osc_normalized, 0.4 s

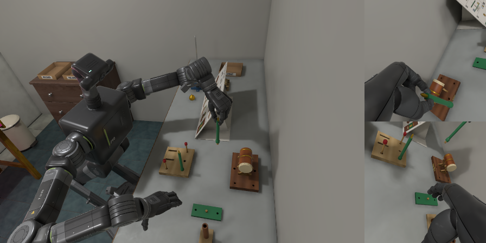R 460 -282 172, 0 0 -100, 34 94 0, 96, tips 15 -20 119, 21 114 119, 4 115 121, -13 115 117, -28 112 97. L 575 85 313, -1 1 -100, -90 44 1, 2, tips 15 -34 124, 18 -56 126, 7 -45 62, -10 -43 56, -22 -42 51. Base. Camera 757 -578 925, -35 67 -66, 92 37 -12

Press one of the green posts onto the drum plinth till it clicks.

[0.000, 0.000, 0.000, 0.000, 0.000, 0.000, -1.00, 0.000, 0.000, 0.000, 0.000, 0.000, 0.000, 0.000, 0.000, 0.000, 0.000, 0.000, 0.000, 0.000, 0.000, 0.000, 0.598, 0.069, -0.012, -0.003, -0.002, 0.307, 1.00, 0.000, 0.000, 0.000, 0.000, 0.000, 0.000, 0.000, 0.000, 0.000, 0.000, 0.000, 0.000, 0.000, 0.000, 0.000, 0.000, 0.000, 0.000]
